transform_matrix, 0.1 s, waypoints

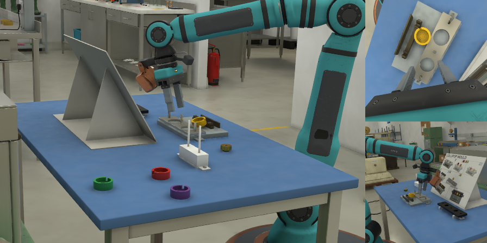R 415 -178 69, -17 18 -97, 72 70 0, 58. Camera 1091 1527 476, -37 -90 -24, -93 37 3
matrix: -0.673 0.719 -0.174 0.415 0.695 0.695 0.182 -0.178 0.252 0.001 -0.968 0.069; gripper: 0.058

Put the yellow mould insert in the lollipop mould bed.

matrix: -0.802 0.580 -0.143 0.403 0.570 0.815 0.106 -0.166 0.178 0.003 -0.984 0.081
